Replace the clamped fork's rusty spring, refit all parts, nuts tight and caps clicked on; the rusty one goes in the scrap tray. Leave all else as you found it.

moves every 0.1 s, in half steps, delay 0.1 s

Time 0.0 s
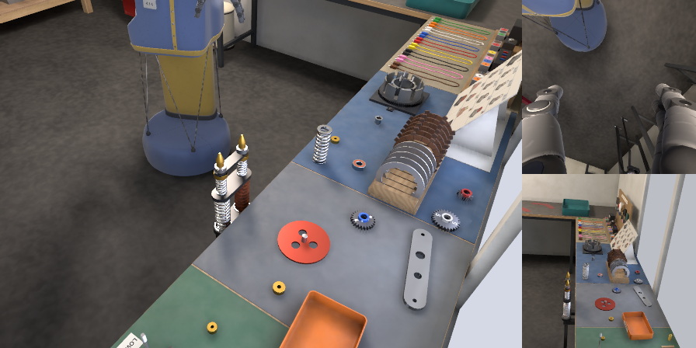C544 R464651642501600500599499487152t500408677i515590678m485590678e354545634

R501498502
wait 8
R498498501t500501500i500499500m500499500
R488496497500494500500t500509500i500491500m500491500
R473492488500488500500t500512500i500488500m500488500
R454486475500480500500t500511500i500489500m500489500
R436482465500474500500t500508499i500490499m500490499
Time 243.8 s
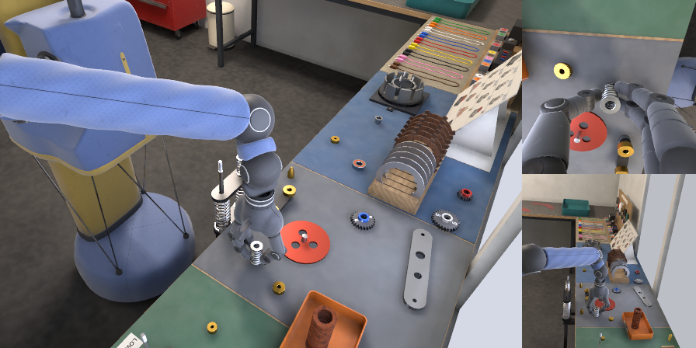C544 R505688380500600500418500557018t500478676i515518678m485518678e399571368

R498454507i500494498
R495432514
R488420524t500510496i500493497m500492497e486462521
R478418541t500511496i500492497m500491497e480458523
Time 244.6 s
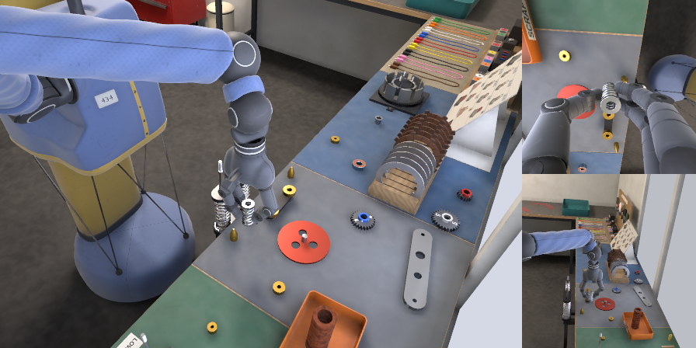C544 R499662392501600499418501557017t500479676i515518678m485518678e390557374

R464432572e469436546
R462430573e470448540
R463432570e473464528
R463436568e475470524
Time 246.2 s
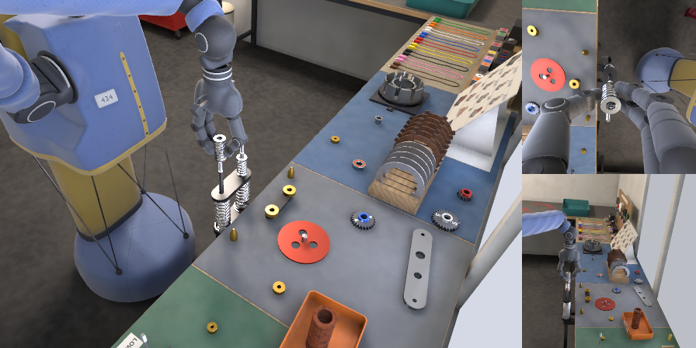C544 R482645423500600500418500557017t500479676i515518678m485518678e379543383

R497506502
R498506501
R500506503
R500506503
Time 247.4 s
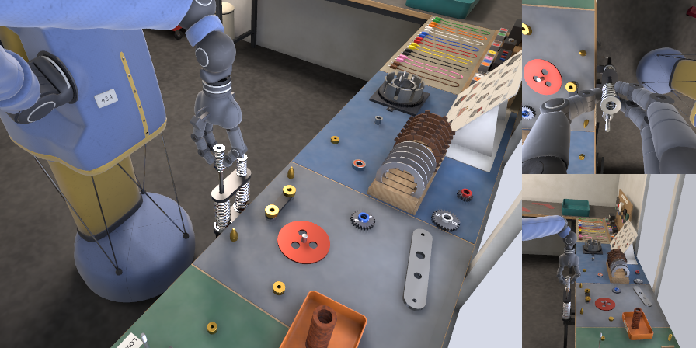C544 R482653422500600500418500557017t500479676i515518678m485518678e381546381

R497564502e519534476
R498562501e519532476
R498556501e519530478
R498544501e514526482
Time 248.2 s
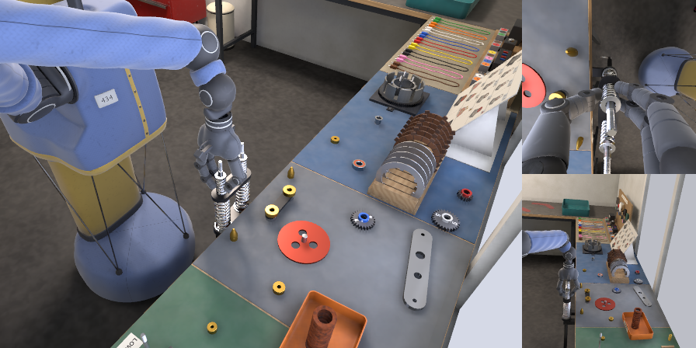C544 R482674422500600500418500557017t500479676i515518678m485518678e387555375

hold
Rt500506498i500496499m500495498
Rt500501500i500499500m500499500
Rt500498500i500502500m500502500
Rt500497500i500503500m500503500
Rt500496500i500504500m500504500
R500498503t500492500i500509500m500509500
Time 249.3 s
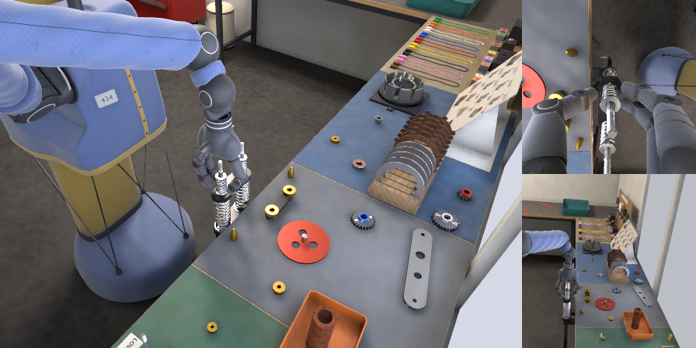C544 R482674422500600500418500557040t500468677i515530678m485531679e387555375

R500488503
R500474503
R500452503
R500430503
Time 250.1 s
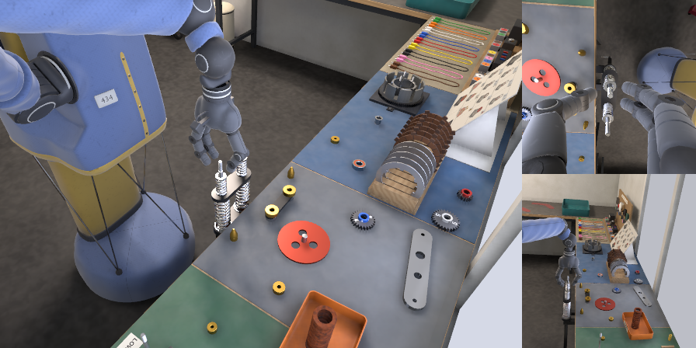C544 R482652422501600500418500557041t500468676i515531678m485532678e381547380

R545456514498508501500
R566504518498514501500
R580540520500516500500
R584554519500516500500
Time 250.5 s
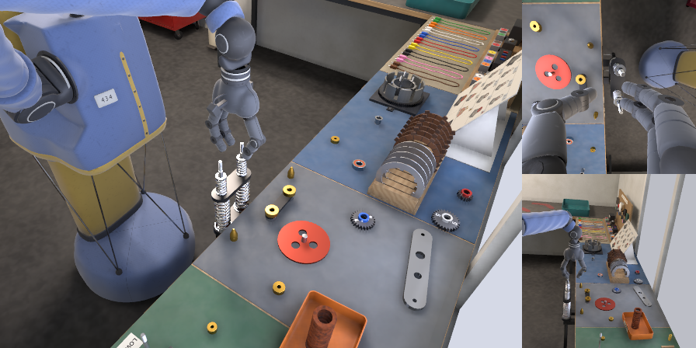C544 R494647425500600500422500563041t500468676i515531678m485531678e388543387

R584556522500516500500
R582556523499516498500e588534521
R582556523499518498500
R582560523499518498500
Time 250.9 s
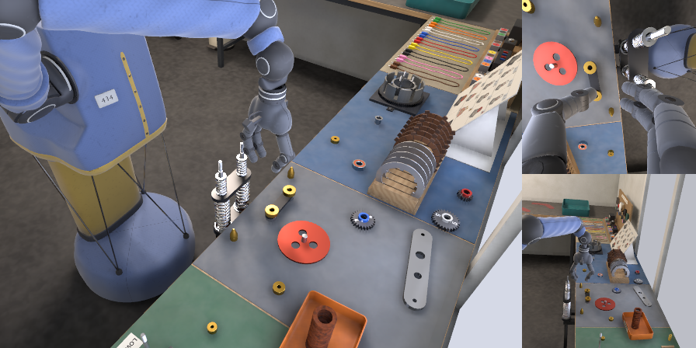C544 R513660429499600500431499572041t500468676i515531678m485531678e408550391

R570568517499514498500
R552574513498510497500
R532570509499506496500e542544496
R512552506
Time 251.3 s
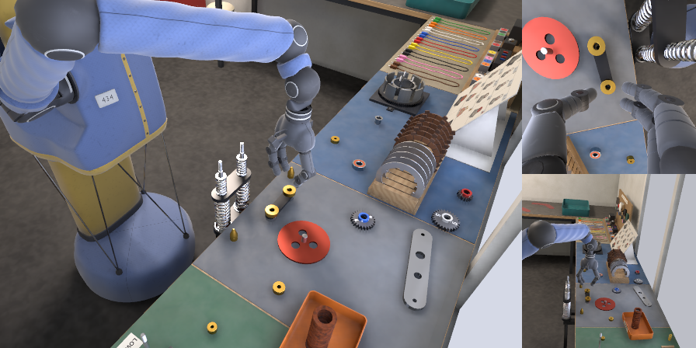C544 R527676432499600500439499579041t500468676i515531678m485531678e426560395

R501530504
R500510503
hold
hold
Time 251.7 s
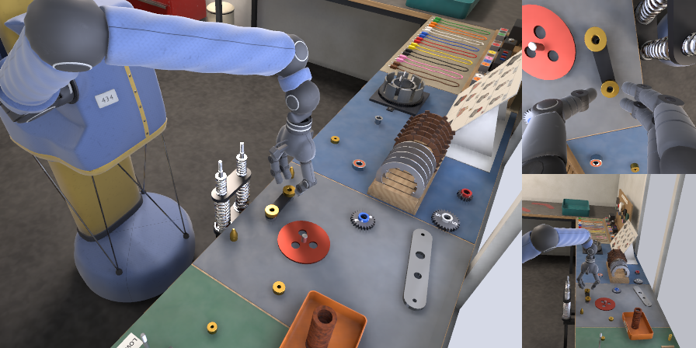C544 R528682433500600500439500579041t500468676i515531678m485531678e428564394

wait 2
R500508503
R500518503
R500524503
R500524503500502500500
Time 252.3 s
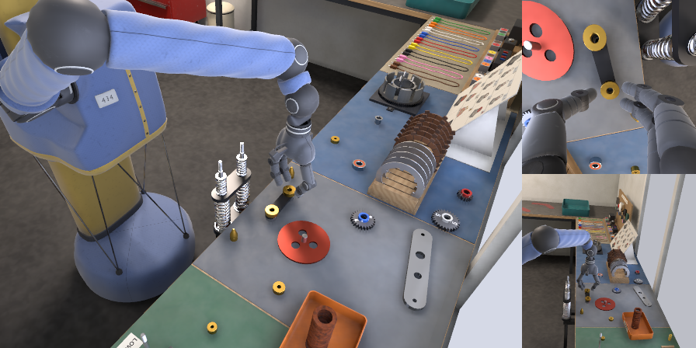C544 R528684433500600500439500579041t500468676i515531678m485531678e429565394

R498520501
R498514501
R500506503
hold
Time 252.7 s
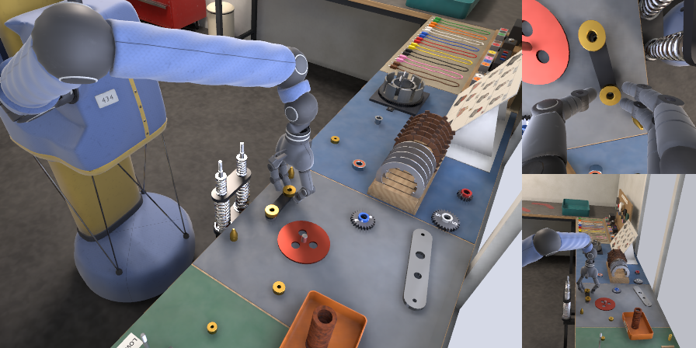C544 R528689433500600500439500580041t500468676i515531678m485531678e430568392

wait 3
Rt500505500i500495500m500496500
hold
Rt500505500i500495500m500496500
Rt500505500i500494500m500496500
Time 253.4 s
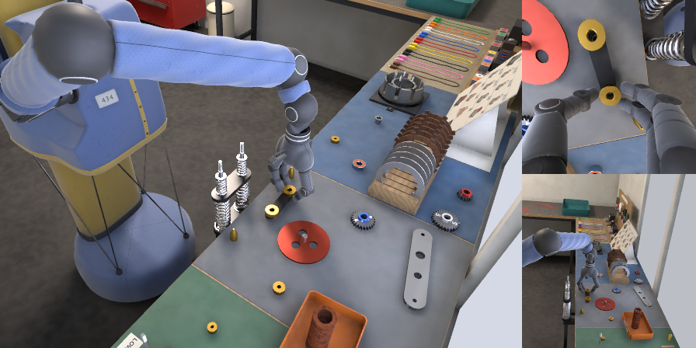C544 R528689433500600500439500580033t500472676i515527678m485528678e430569392

Rt500505500i500494500m500496500
Rt500499500i500499499m500496500
Ri500500499m500496500
Rm500496500
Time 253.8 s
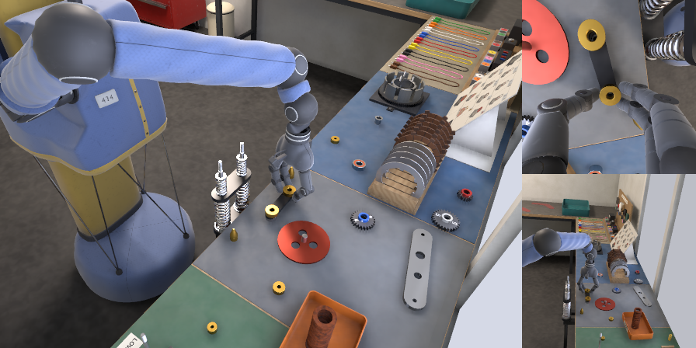C544 R528689433500600500439500580029t500473677i515526679m485524678e430569392

Rt500503499i500498499m500501500
Rt500508498i500495499m500498499
Rt500509498i500494499
Rt500506498i500495499m500497499
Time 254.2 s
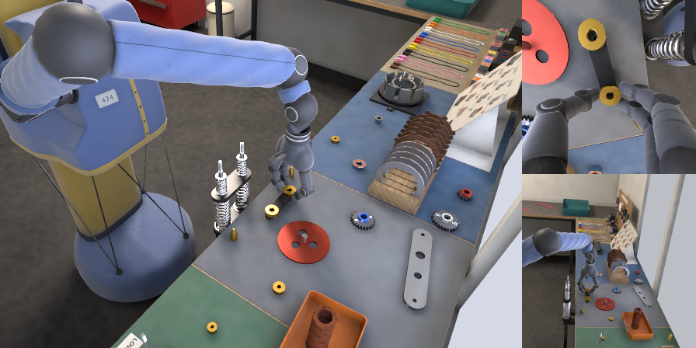C544 R528689433500600500439500580027t500474676i515525678m485523678e430569392

R500488503t500506498i500493498m500496498
R500474503t500507498i500492498m500495499
R497454502
R492432503498498501500e485466516
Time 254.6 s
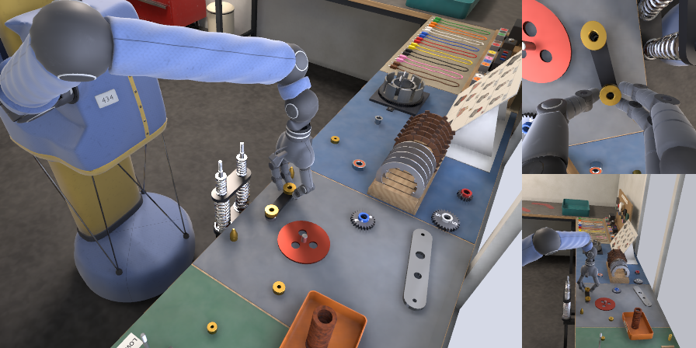C544 R528686433500600500439500580026t500475676i515525678m485522677e430568392

R488422507498496501500t500509497m500495498e477456520
R480418510500494500500t500510497i500491497m500494498e471458514
R466420511501492502500t500511497i500490497m500493498e462458509
R452418513501488502500
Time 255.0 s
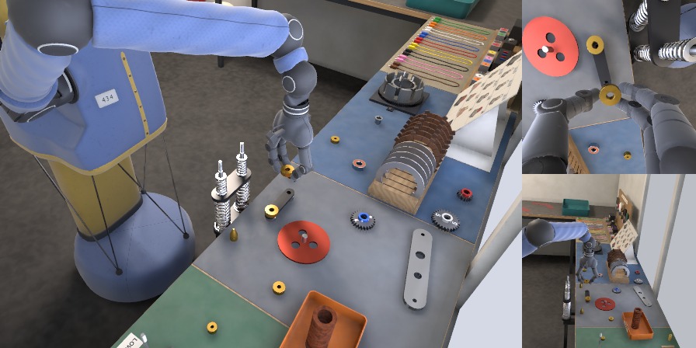C544 R524669434500600500437500577026t500475676i515525678m485522677e424558395

R442420519500484500500
R431426521498480501500
R427432522500480503500
R427438522501480502500e437462499
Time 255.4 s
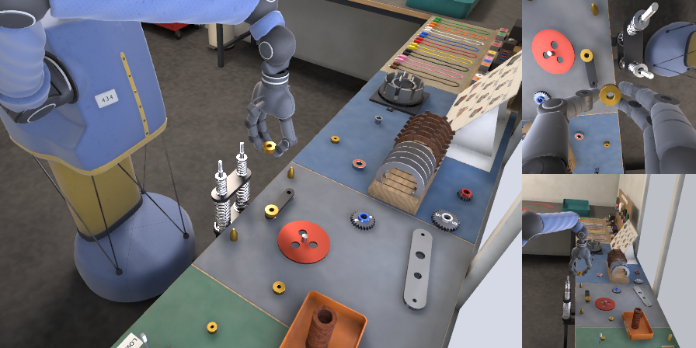C544 R510652437500600500427501568026t500475676i515525678m485522678e410548396

R433458520501482502500
R440488520500484503500
R458516514500488503500
R480530507
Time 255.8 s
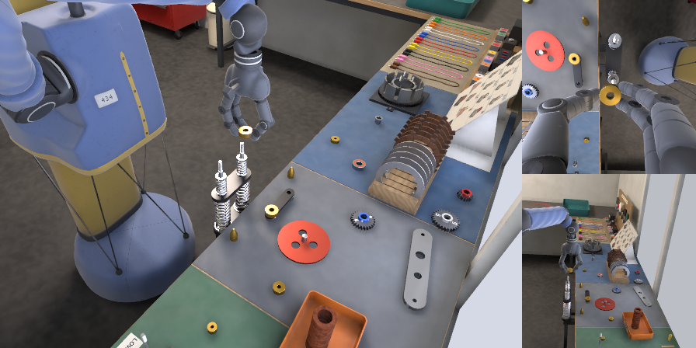C544 R496646441500600500419500558026t500475676i515525678m485522678e398542394

R495524504501498502500
hold
hold
R498496504
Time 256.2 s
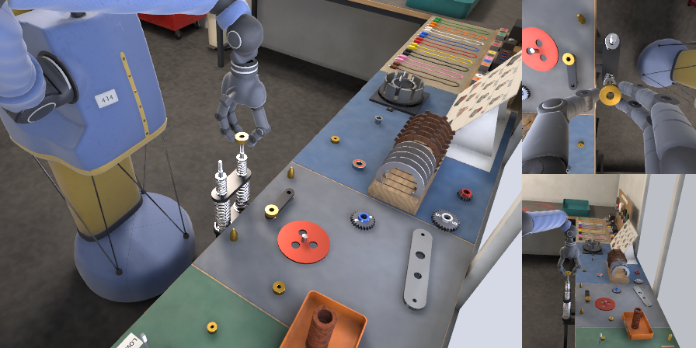C544 R495650441499600500418499557026t500475676i515525678m485522678e398544392

hold
R501500502
R501504502498500501500
R501506504
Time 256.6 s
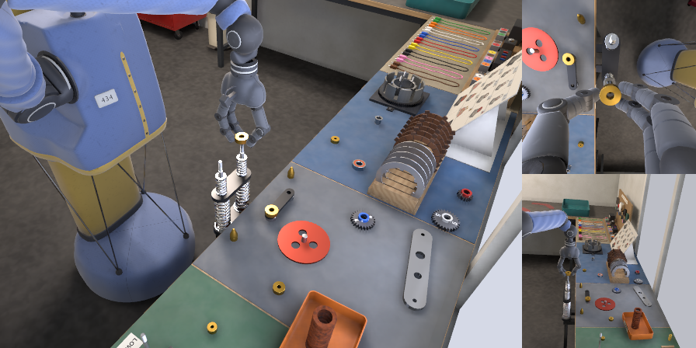C544 R495651441499600500418499557026t500475676i515525678m485522678e398544391

R499506506498500501500
R498506504
R500506503
R500506503
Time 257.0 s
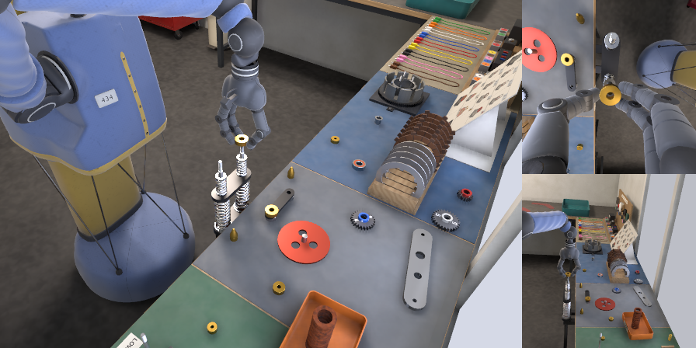C544 R495653442498600499418499557026t500475676i515525678m485522678e399544392

R500506503
R500504503
hold
hold
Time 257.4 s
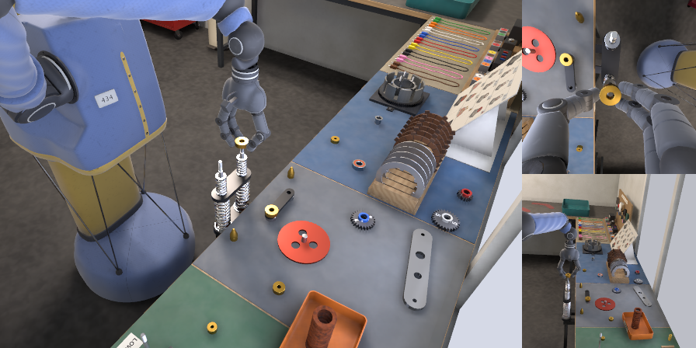C544 R495655442498600499418499557026t500475676i515525678m485522678e400545391

hold
R500510503e504504499
R500526503
R500536503
R498538501
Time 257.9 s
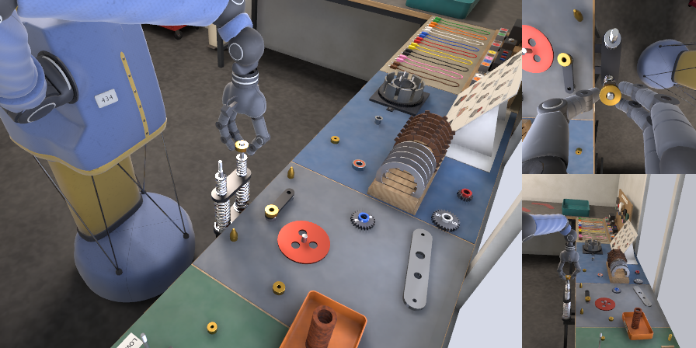C544 R495659442498600499418499557026t500475676i515525678m485522678e401546391

R497528502
R500516503
R500506503
hold
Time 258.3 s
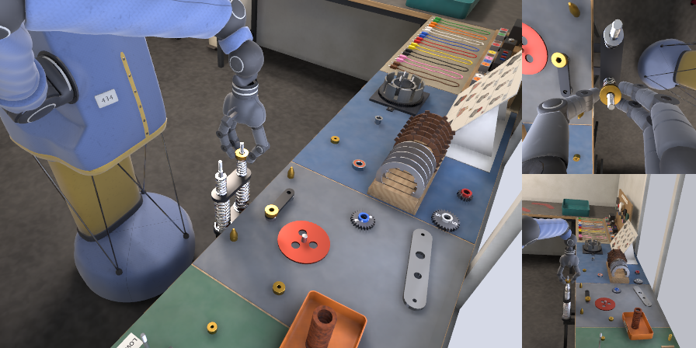C544 R495665442498600499418499557026t500475676i515525678m485522678e404550389

hold
hold
Rt500505499i500495499m500497499
Rt500501500i500499500m500499500
Rt500499500i500502500m500502500
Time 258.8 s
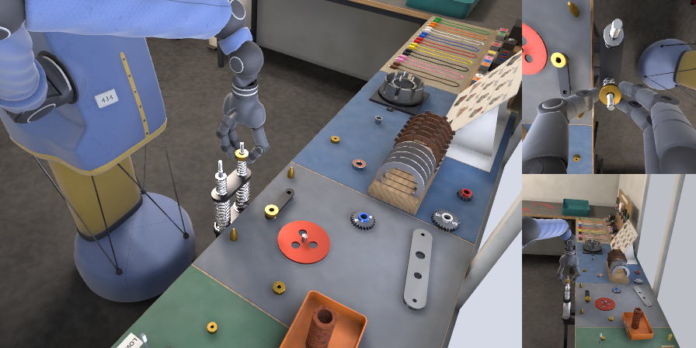C544 R495665442498600499418499557026t500475677i515525678m485522678e404550388

Rt500497500i500503500m500503500
Rt500496500i500504500m500504500
Rt500494500i500505500m500507500
Rt500496500i500503500
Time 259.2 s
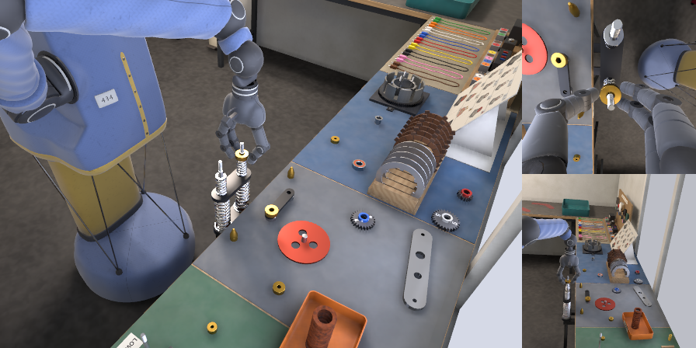C544 R495665442498600499418499557034t500471677i515529678m485526678e404550388

hold
hold
hold
R500490503
R500474503
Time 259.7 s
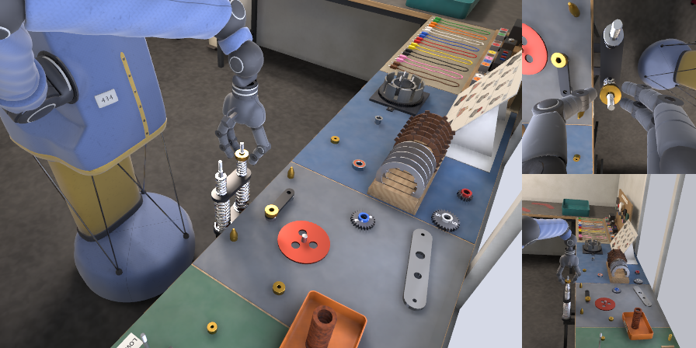C544 R495665442498600499418499557040t500468677i515531678m485531678e404550388

R500450503e484476515
R498428504e477466522
R503424498500498500500e478468524
R514434482500492500500
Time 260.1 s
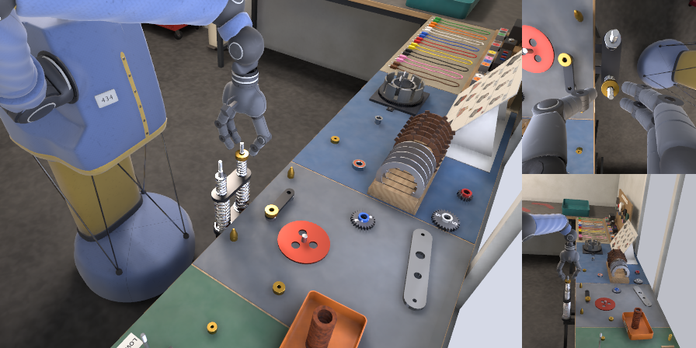C544 R495655442499600499418499557040t500468677i515531678m485531678e400545392

R528468464500488500500
R540516450500484500500
R547550443499480498500
R549562439499478498500
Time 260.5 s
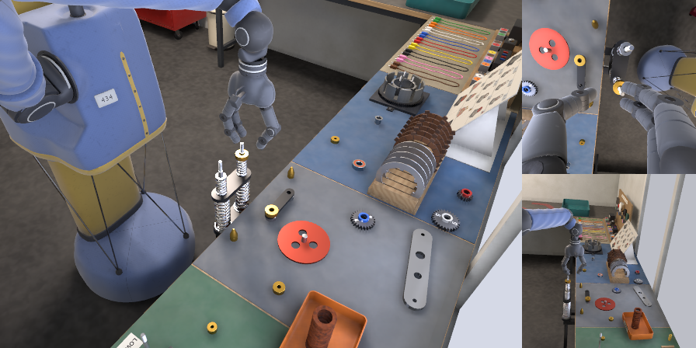C544 R501648434499600500413499549040t500468677i515531678m485531678e399543394

R546566438499478498500e535536484
R544572442500480497500e537538482
R537580452500484497500
R528586467499488498500
